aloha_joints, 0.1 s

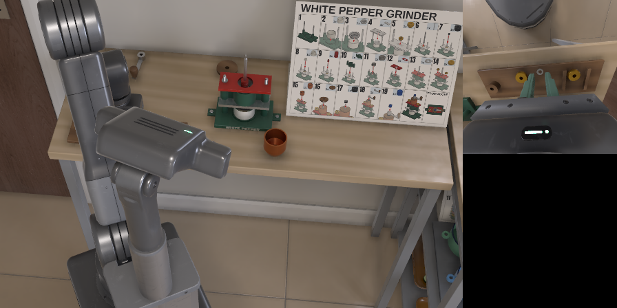R joints 6 34 107 0 39 23, 436 -105 48, 0 0 -100, 49 87 0, 21. Torso joints 467. Base. Camera -630 86 1372, 54 -25 -80, -41 -91 1
[0.104, 0.589, 1.874, -0.001, 0.680, 0.404, 0.19, 0.467, 0.000, 0.000, 0.000]

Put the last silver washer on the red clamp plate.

[0.103, 0.599, 1.876, -0.002, 0.667, 0.405, 0.19, 0.467, 0.000, 0.000, 0.000]
